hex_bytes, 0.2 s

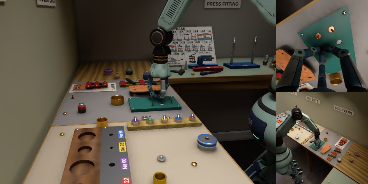R 92 349 932, -1 100 0, -74 -1 -68, 14, tips 0 -15 147, 13 7 146, -13 8 147. Base. Camera 379, 0 33 94, 100 0 0

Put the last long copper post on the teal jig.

8008017B4800800800E65800800800800800800800800800800800800
